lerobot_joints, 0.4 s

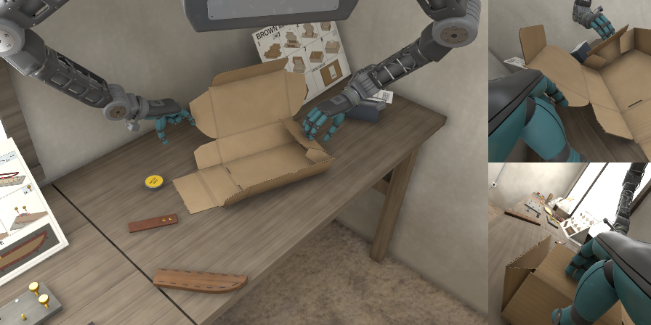R joints -6 49 -47 77 -61 67 46, 166 -230 94, -16 44 -88, -28 84 47, 52, tips 15 13 124, 21 80 126, 4 81 125, -12 81 121. L joints 11 62 -81 99 8 16 16, 233 177 124, 13 -32 -94, -32 88 -34, 56, tips 15 2 125, 15 -96 126, 6 -43 74, -10 -40 66. Torso joints 652. Base. Camera -913 240 966, 74 -17 -65, -21 -98 1
{"right_j1.pos": -5.9, "right_j2.pos": 48.9, "right_j3.pos": -46.7, "right_j4.pos": 77.1, "right_j5.pos": -60.7, "right_j6.pos": 66.7, "right_j7.pos": 46.4, "right_grip.pos": 54, "right_thumb_x.pos": 15.1, "right_thumb_y.pos": 13.4, "right_thumb_z.pos": 124.3, "right_index_x.pos": 20.9, "right_index_y.pos": 80.2, "right_index_z.pos": 125.6, "right_middle_x.pos": 4.0, "right_middle_y.pos": 80.5, "right_middle_z.pos": 125.2, "right_ring_x.pos": -12.2, "right_ring_y.pos": 81.3, "right_ring_z.pos": 121.3, "left_j1.pos": 10.7, "left_j2.pos": 62.2, "left_j3.pos": -80.5, "left_j4.pos": 99.2, "left_j5.pos": 8.5, "left_j6.pos": 15.8, "left_j7.pos": 15.7, "left_grip.pos": 59, "left_thumb_x.pos": 15.3, "left_thumb_y.pos": 2.1, "left_thumb_z.pos": 124.6, "left_index_x.pos": 15.2, "left_index_y.pos": -95.5, "left_index_z.pos": 125.6, "left_middle_x.pos": 6.1, "left_middle_y.pos": -43.2, "left_middle_z.pos": 74.3, "left_ring_x.pos": -10.3, "left_ring_y.pos": -40.1, "left_ring_z.pos": 66.0, "t1.pos": 652.3, "forward.pos": 0.0, "left.pos": 0.0, "turn_left.pos": 0.0}

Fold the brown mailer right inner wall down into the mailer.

{"right_j1.pos": -5.9, "right_j2.pos": 48.8, "right_j3.pos": -46.8, "right_j4.pos": 77.1, "right_j5.pos": -60.8, "right_j6.pos": 66.6, "right_j7.pos": 46.6, "right_grip.pos": 54, "right_thumb_x.pos": 15.2, "right_thumb_y.pos": 12.8, "right_thumb_z.pos": 124.4, "right_index_x.pos": 21.0, "right_index_y.pos": 80.2, "right_index_z.pos": 125.7, "right_middle_x.pos": 4.0, "right_middle_y.pos": 79.9, "right_middle_z.pos": 125.4, "right_ring_x.pos": -12.2, "right_ring_y.pos": 81.2, "right_ring_z.pos": 121.3, "left_j1.pos": 5.2, "left_j2.pos": 59.4, "left_j3.pos": -75.9, "left_j4.pos": 104.9, "left_j5.pos": 8.8, "left_j6.pos": 7.9, "left_j7.pos": 12.1, "left_grip.pos": 59, "left_thumb_x.pos": 15.2, "left_thumb_y.pos": 2.3, "left_thumb_z.pos": 124.9, "left_index_x.pos": 15.3, "left_index_y.pos": -96.2, "left_index_z.pos": 125.4, "left_middle_x.pos": 6.1, "left_middle_y.pos": -43.1, "left_middle_z.pos": 74.3, "left_ring_x.pos": -9.6, "left_ring_y.pos": -40.2, "left_ring_z.pos": 65.7, "t1.pos": 652.1, "forward.pos": 0.0, "left.pos": 0.0, "turn_left.pos": 0.0}
